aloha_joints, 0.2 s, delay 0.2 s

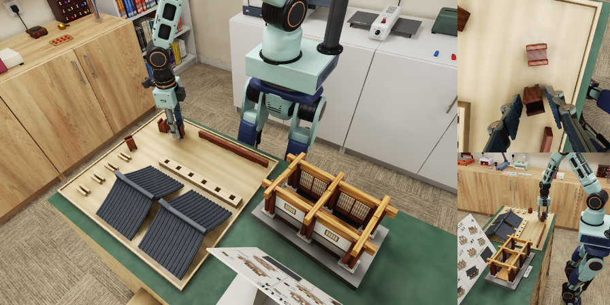R joints 18 37 -13 119 19 26 20, 392 -203 46, 0 1 -100, -91 -42 0, 42. Torso joints 433. Base. Camera 880 407 691, -54 -43 -72, -57 82 -6
[0.313, 0.643, -0.233, 2.080, 0.323, 0.460, 0.348, 0.31, 0.433, 0.000, 0.000, 0.000]

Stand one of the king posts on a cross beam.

[0.313, 0.642, -0.233, 2.080, 0.323, 0.460, 0.347, 0.10, 0.433, 0.000, 0.000, 0.000]
